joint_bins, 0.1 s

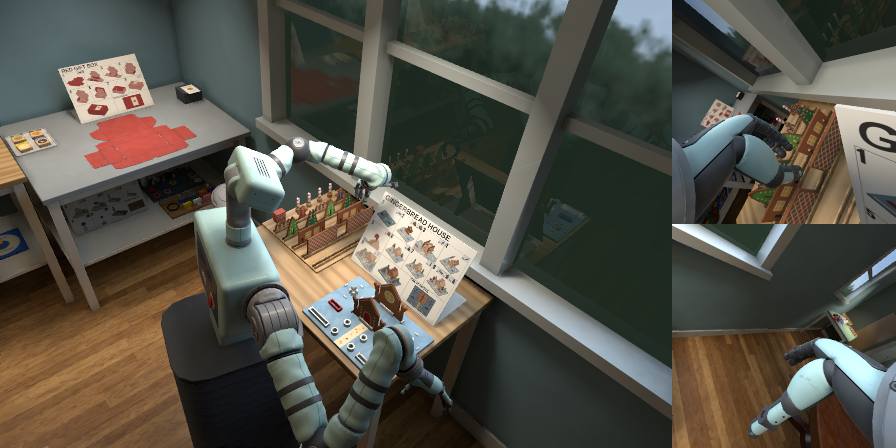R joints 0 61 45 130 155 164 152, 307 -517 278, 0 0 -100, 70 -71 0, 81, tips 13 -10 103, 18 89 104, 3 90 105. L joints 100 51 -99 73 126 -126 169, 568 305 219, -7 2 -100, -6 -100 -2, 21, tips 13 -22 104, 18 -57 105, 4 -56 105. Torso joints 293. Base. Camera -182 -951 1297, 35 68 -64, 91 -42 5

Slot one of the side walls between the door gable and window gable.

128 128 128 128 128 128 128 255 128 128 128 128 128 128 128 128 128 123 129 127 116 125 133 129 70 128 128 128 128 128 128 128 128 128 128 128 128 128
